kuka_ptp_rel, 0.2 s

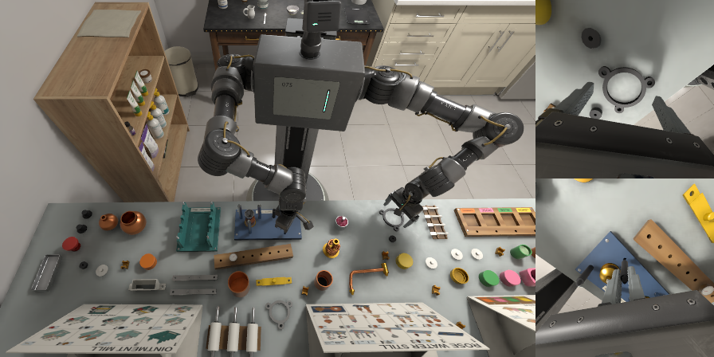R joints 95 -1 -114 94 -66 3 117, 473 -13 96, 0 0 -100, 92 -38 0, 13. L joints 90 69 -121 123 -63 -17 87, 344 433 45, 0 0 -100, -80 -60 0, 104. Torso joints 727. Base. Camera 911 -43 1090, -54 -6 -84, -12 99 1

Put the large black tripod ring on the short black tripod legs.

R: PTP_REL {A1 -0.57, A2 -0.05, A3 -0.32, A4 -0.42, A5 0.26, A6 -0.41, A7 -0.34}
R: GRIP(0.0)
L: PTP_REL {A1 -1.02, A2 0.10, A3 -0.14, A4 -0.72, A5 1.01, A6 -0.50, A7 -1.00}
